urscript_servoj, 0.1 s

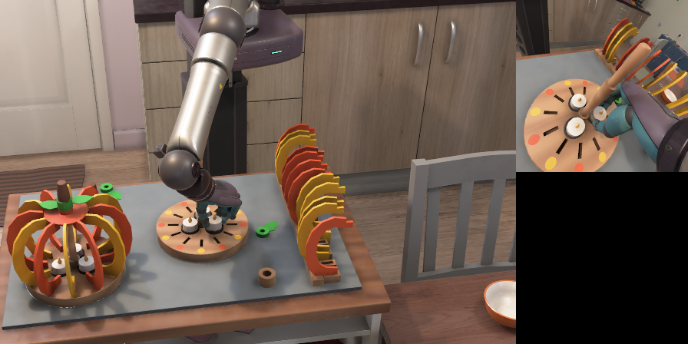R joints 23 84 -19 33 -143 -100 39, 560 -224 64, -17 -5 -98, -31 95 0, 25, tips 15 27 124, 24 67 126, 7 68 125, -10 42 56, -22 41 51. Torso joints 821. Base. Camera 1829 -634 1076, -77 31 -56, 37 93 1
servoj([0.4021, 1.4603, -0.3387, 0.5838, -2.5031, -1.7481, 0.6727])
rq_move(187)
set_thumb([0.015, 0.027, 0.124])
set_index([0.024, 0.067, 0.126])
set_middle([0.007, 0.068, 0.125])
set_ring([-0.010, 0.042, 0.056])
set_little([-0.022, 0.041, 0.051])
set_torso([0.821])
set_base([0.000, 0.000, 0.0000])

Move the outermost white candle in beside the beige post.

servoj([0.4035, 1.4735, -0.3394, 0.5745, -2.5010, -1.7440, 0.6724])
rq_move(227)
set_thumb([0.015, 0.038, 0.121])
set_index([0.023, 0.062, 0.125])
set_middle([0.006, 0.061, 0.123])
set_ring([-0.011, 0.042, 0.056])
set_little([-0.021, 0.041, 0.051])
